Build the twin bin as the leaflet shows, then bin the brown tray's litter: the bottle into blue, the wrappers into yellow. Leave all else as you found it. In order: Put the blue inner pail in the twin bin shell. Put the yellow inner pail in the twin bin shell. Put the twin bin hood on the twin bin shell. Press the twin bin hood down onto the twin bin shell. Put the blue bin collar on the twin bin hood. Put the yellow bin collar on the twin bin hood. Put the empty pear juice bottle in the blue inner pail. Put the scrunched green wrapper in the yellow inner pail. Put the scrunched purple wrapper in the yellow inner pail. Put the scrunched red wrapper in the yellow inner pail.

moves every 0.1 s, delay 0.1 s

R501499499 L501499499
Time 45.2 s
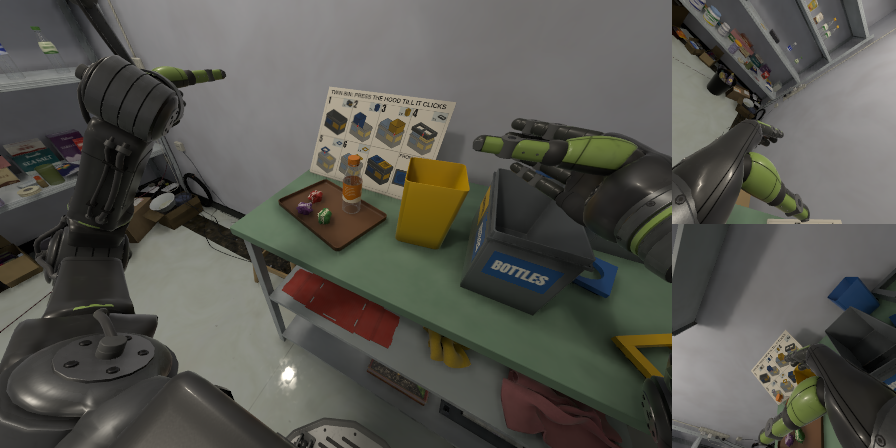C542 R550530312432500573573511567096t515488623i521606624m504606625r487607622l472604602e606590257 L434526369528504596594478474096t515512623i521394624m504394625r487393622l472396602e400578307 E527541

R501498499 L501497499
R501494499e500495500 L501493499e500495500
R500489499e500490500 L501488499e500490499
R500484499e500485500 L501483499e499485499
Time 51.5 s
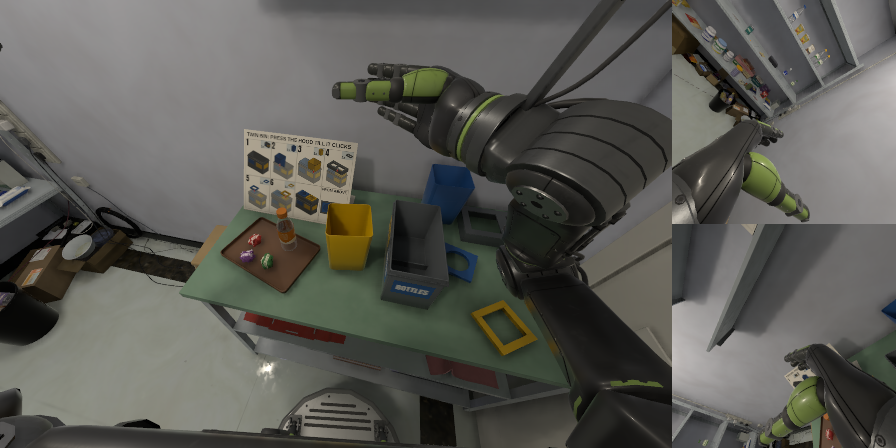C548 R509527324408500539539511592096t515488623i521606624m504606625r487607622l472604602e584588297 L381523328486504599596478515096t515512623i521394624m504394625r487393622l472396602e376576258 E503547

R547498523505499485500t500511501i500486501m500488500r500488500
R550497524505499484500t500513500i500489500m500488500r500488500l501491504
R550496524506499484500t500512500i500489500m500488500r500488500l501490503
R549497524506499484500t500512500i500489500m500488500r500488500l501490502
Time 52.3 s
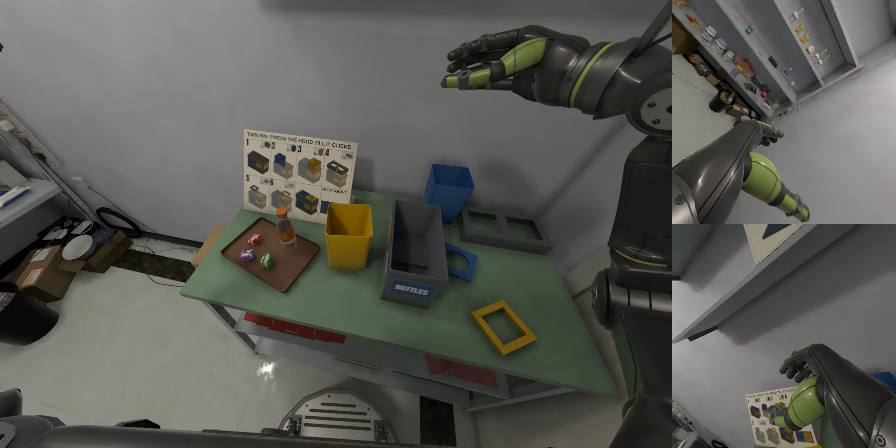C548 R547530345414533539534480592050t515515624i521579626m504580625r488579622l473581609e612585280 L381523328486504599596478515096t515512623i521394624m504394625r487393622l472396602e375576258 E503547

R532533526504500489500t500501500
R527538525504500490500t500505500i500496500m500498500
R524540524503500492500t500499500i500499500m500499500
R523541524503500493500i500501500
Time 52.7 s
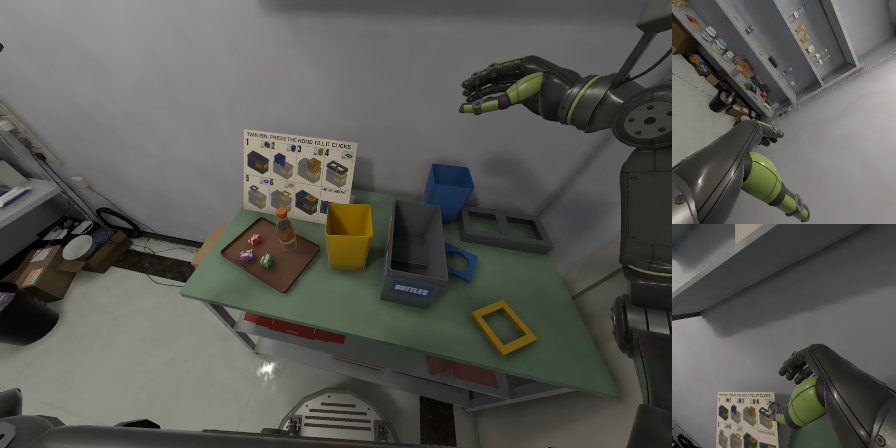C548 R561544357420545541529469591040t515520624i521575626m504576625r488576622l473578609e616590273 L381523328486504599596478515096t515512623i521394624m504394625r487393622l472396602e375576257 E503547

R524542525503500492500i500502500
R524541525503500492500
R523542524503500492500
R523542524503500492500
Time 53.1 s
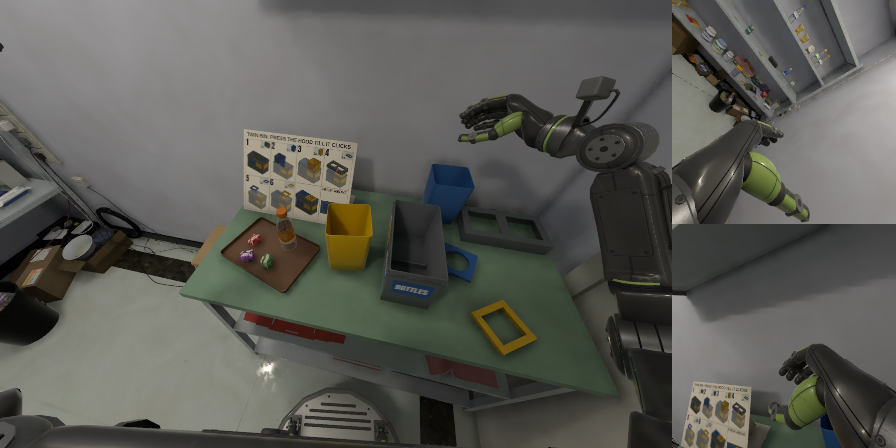C548 R571563369426552543525462589042t515519624i521575625m504576625r488576622l473578609e615596269 L381523328486504599596478515096t515512623i521394624m504394625r487393622l472396602e375576257 E503547

R523542524503500492500
R524540524503500493500
R524541525503500492500
R524541525503500492500
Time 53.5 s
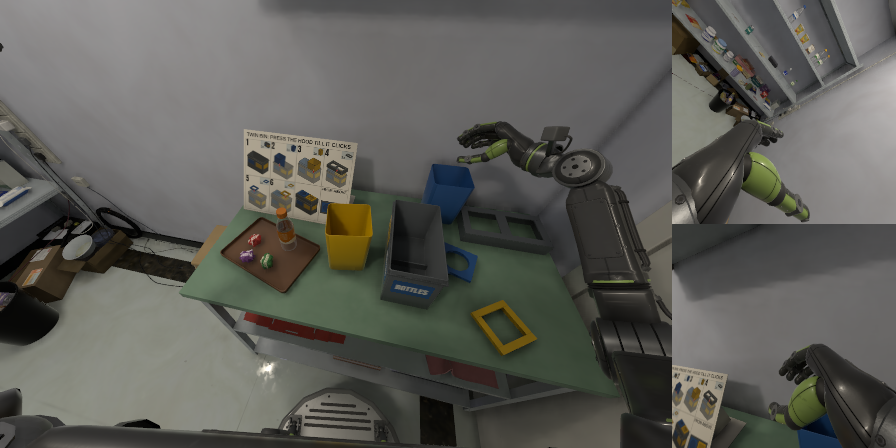C548 R581582380432558544520456588042t515519624i521575625m504576625r488576622l473578609e612599270 L381523328486504599596478515096t515512623i521394624m504394625r487393622l472396602e375576257 E503547

R524541525503501492500
R524540524503501492500
R520534520503500493500
R515526514502500494500
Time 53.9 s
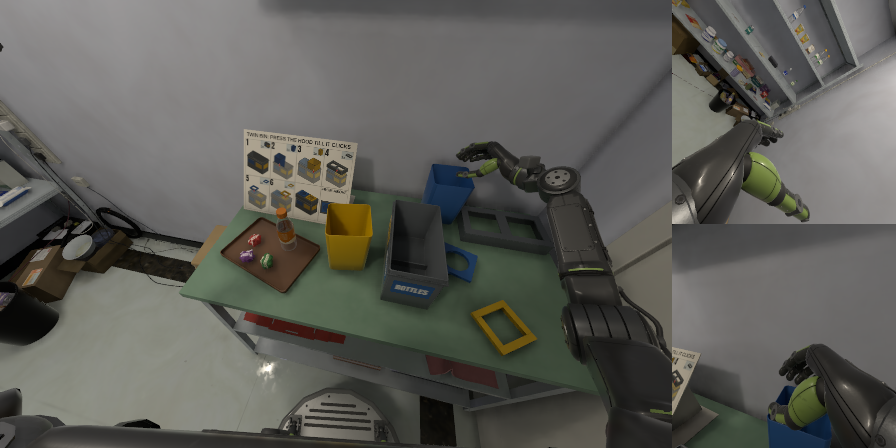C548 R591601391438563547514451586042t515519624i521575625m504576625r488576622l473578609e605600276 L381523328486504599596478515096t515512623i521394624m504394625r487393622l472396602e375576257 E503547

R508514507
hold
hold
hold
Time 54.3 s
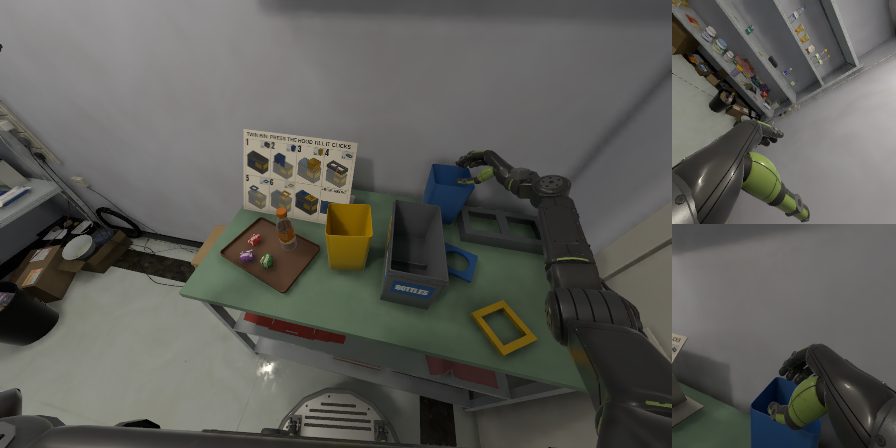C548 R595609395441566547511449585042t515519624i521575625m504576625r488576622l473578609e601598281 L381523328486504599596478515096t515512623i521394624m504394625r487393622l472396602e375576257 E503547

R501499499
hold
R497504500t500505500i500495500m500495500r500495500l500496500
R490514500501501500500
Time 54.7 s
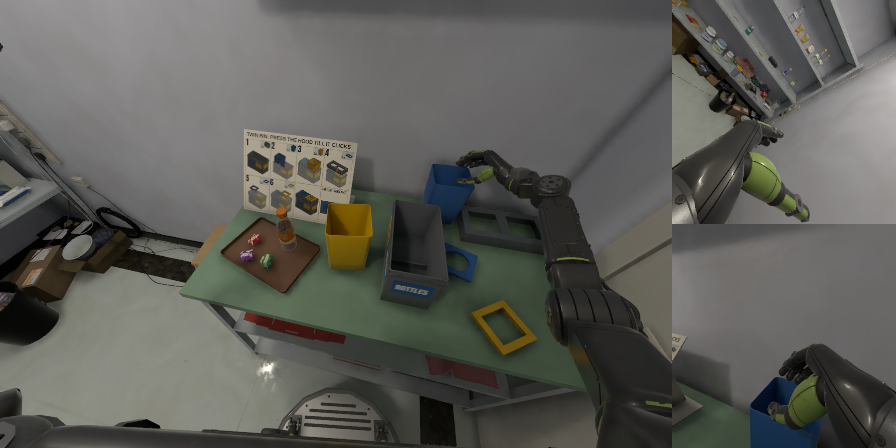C548 R595609395442566548512449585042t515519624i521575625m504576625r488576622l473578609e601598281 L381523328486504599596478515096t515512623i521394624m504394625r487393622l472396602e375576257 E503547

R489522500500502499500i500495500m500495500r500495500l500496500
R492524500t500504500i500495500m500495500r500495500l500496500
R496522500i500495500m500495500r500495500l500495500
R499520499t500503500i500495500m500495500r500495500l500495500
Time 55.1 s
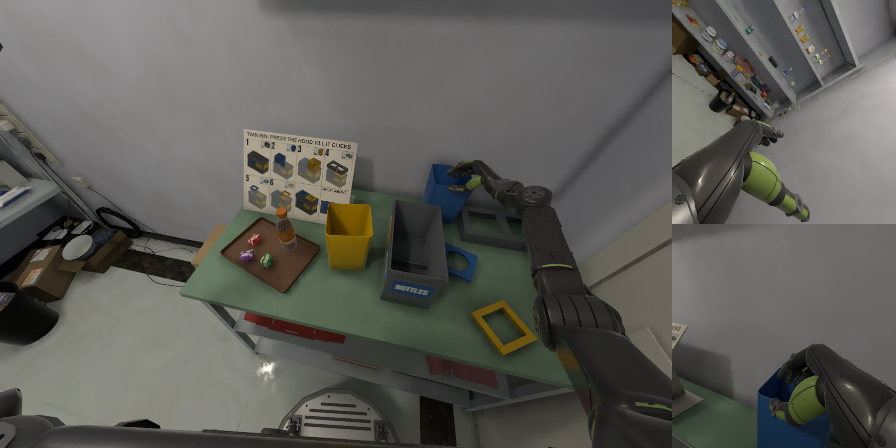C548 R591618396443566548512449585029t515525624i521568625m504568625r488569622l473572609e599602280 L381523328486504599596478515096t515512623i521394624m504394625r487393622l472396602e375576257 E503547

R501514499t500504500i500495500m500495500r500495500l500495500
Ri500495500m500495500r500495500l500495500
Rt500504500i500495500m500495500r500495500l500495500
Rt500504500i500495500m500495500r500494500l500495500
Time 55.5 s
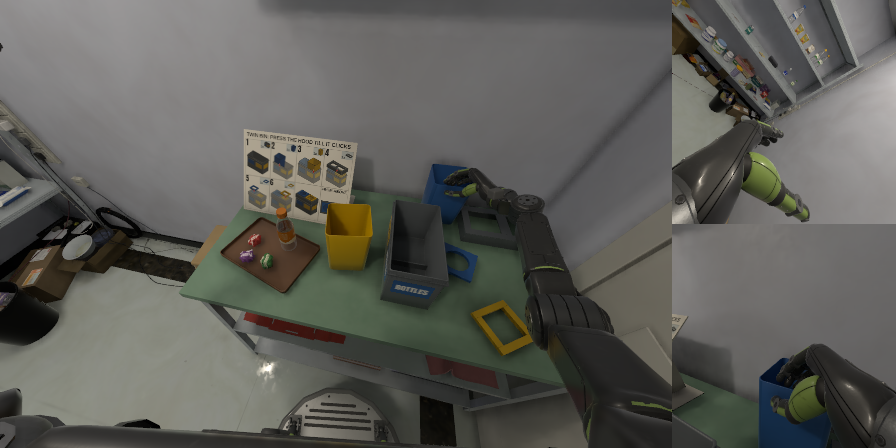C548 R591623396443566548512449585019t515529624i521562626m504562625r488563622l472565609e596604281 L381523328486504599596478515096t515512623i521394624m504394625r487393622l472396602e375576257 E503547

R501499498t500504500i500494500m500495500r500494500l500495500
Rt500504500i500494500m500495500r500494500l500494500
Rt499504500i500494500m500495500r500494500l500494500
R500499499t499504500i500494500m500495500r500495500l500494500
